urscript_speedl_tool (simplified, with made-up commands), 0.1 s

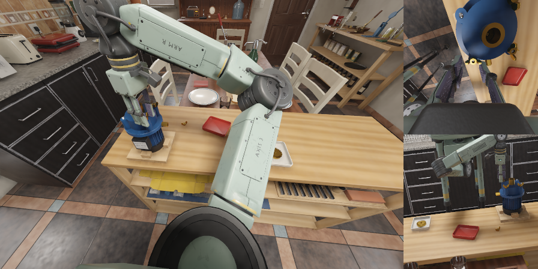R -177 269 334, 0 100 -1, 36 1 93, 36. Base. Head 5 47. Camera 489, 0 73 68, 100 0 0

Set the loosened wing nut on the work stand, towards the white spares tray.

speedl(in_tool([0.083, -0.026, 0.000, 0.00, 0.00, 0.00]), a=5)
rq_move(178)
set_base([0.000, 0.000, 0.00])
set_head([0.00, 0.00])
